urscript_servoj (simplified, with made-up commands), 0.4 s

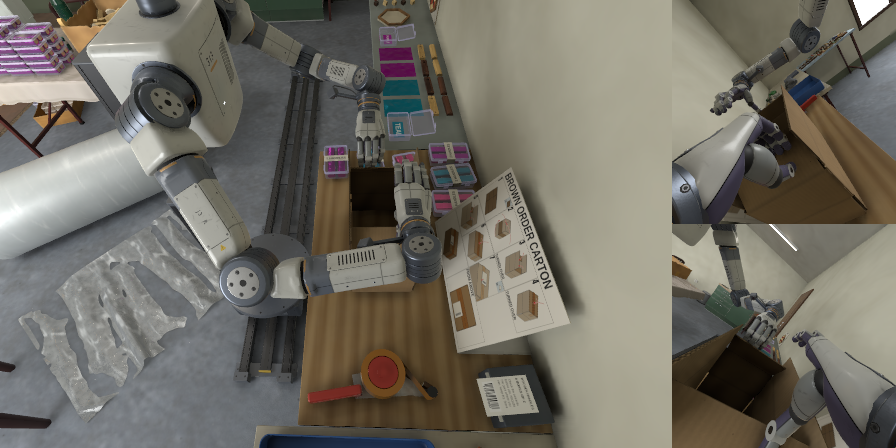R joints 37 43 -26 74 124 -86 -81, 542 -224 1102, 0 62 -78, 0 78 62, 96, tips 15 -37 106, 21 129 107, 4 130 108, -13 131 105, -31 125 83. L joints 39 27 -51 101 86 -59 -44, 462 -42 1053, -1 -38 -92, 0 92 -38, 18, tips 15 -29 124, 21 -63 125, 4 -63 125, -12 -65 122, -28 -66 109. Torso joints 852. Base. Camera 433 -711 1719, -5 56 -82, 100 3 -5
right: servoj([0.6514, 0.7432, -0.4483, 1.2843, 2.1560, -1.4931, -1.4112])
right: rq_move(0)
right: set_thumb([0.015, -0.037, 0.106])
right: set_index([0.021, 0.129, 0.107])
right: set_middle([0.004, 0.130, 0.108])
right: set_ring([-0.013, 0.131, 0.105])
right: set_little([-0.031, 0.125, 0.083])
left: servoj([0.6886, 0.4723, -0.8823, 1.7681, 1.5022, -1.0259, -0.7625])
left: rq_move(206)
left: set_thumb([0.015, -0.029, 0.124])
left: set_index([0.021, -0.063, 0.125])
left: set_middle([0.004, -0.063, 0.125])
left: set_ring([-0.012, -0.065, 0.122])
left: set_little([-0.028, -0.066, 0.109])
set_torso([0.852])
set_base([0.000, 0.000, 0.0000])

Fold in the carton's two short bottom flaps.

right: servoj([0.6532, 0.7027, -0.5632, 1.3485, 1.9548, -1.3807, -1.3631])
right: set_thumb([0.015, -0.036, 0.107])
right: set_little([-0.030, 0.125, 0.083])
left: servoj([0.8466, 0.3453, -1.0805, 1.6884, 1.2525, -1.1601, -0.5115])
left: rq_move(199)
left: set_thumb([0.015, -0.030, 0.124])
left: set_index([0.022, -0.065, 0.126])
left: set_middle([0.005, -0.066, 0.126])
left: set_little([-0.028, -0.067, 0.109])
set_base([0.000, 0.000, 0.0002])
